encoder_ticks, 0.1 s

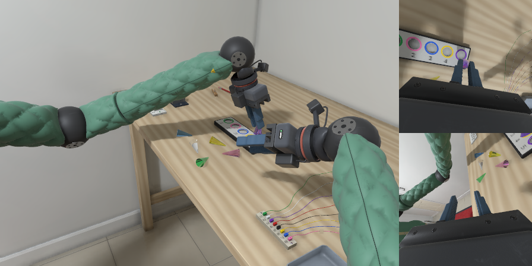R joints 58 31 -54 90 120 -70 159, 798 16 137, -27 89 -38, 79 -3 -62, 41. L joints 57 24 -40 84 -130 97 33, 960 151 86, 28 -18 -94, -8 -98 16, 13. Torso joints 586. Camera 390 -386 482, 49 72 -49, 82 -57 0
2702,2403,1436,3076,3415,1246,3855,41,2695,2317,1596,3000,568,3149,2423,13,586

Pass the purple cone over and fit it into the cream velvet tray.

2712,2397,1429,3050,3456,1185,3876,41,2708,2315,1550,2986,520,3146,2405,0,586
